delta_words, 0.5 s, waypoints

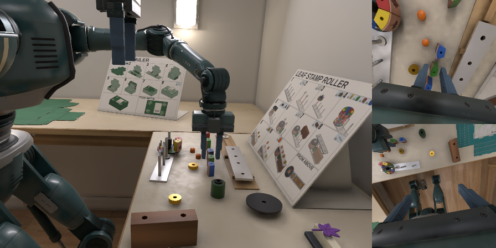R -114 23 518, 0 100 0, 4 0 -100, 110. L 80 291 701, 1 100 -1, 100 -1 0, 28. Base. Camera 328, 1 28 96, 100 -3 0

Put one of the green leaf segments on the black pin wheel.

L down 2 close 3 B500500500
